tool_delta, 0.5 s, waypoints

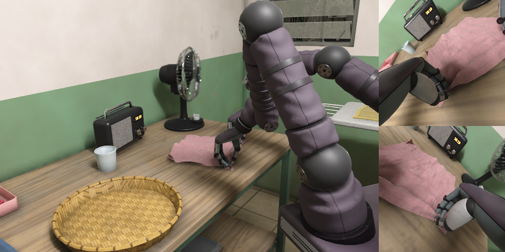R 192 504 1255, 0 100 0, -93 0 36, 0, tips 14 31 140, 22 44 141, 4 45 140, -13 42 136, -27 45 121. L 127 504 1048, 0 100 0, 93 0 -37, 0, tips 15 -31 140, 21 -46 140, 4 -43 141, -13 -42 136, -28 -45 121. Camera 1339, -1 32 95, 100 3 0

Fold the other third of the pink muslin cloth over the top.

R500475495503501504500t501514496i499493497m500498499r500500500l500501500 L500516495498500504500t501486496i499505498m500505497r500500500l500500500
